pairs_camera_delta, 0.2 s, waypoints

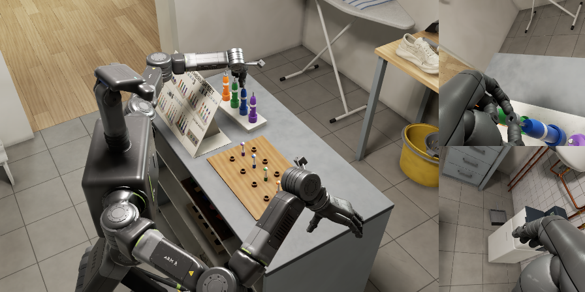R 298 215 1240, 3 74 68, 100 -5 1, 96, tips 15 -12 123, 21 106 124, 4 106 125, -13 107 122, -28 104 102. L 103 -271 2067, 3 73 68, -18 67 -72, 5, tips 18 -32 106, 18 -60 108, 7 -44 65, -10 -42 57, -22 -41 52. Base. Camera 1398, -3 -73 -68

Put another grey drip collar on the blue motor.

R: position x=+0 y=+0 z=+0 rotation rx=+0.2 ry=-0.2 rz=+0.1 | L: position x=+0 y=+15 z=+14 grip=-5 thumb thumb_x=+0 thumb_y=-2 thumb_z=-2 index index_x=+1 index_y=+5 index_z=-2 middle middle_x=+0 middle_y=+0 middle_z=+0 ring ring_x=+1 ring_y=+1 ring_z=+0 little little_x=+1 little_y=+1 little_z=+1 | base forward=+0 left=+0 turn_left=+0.0
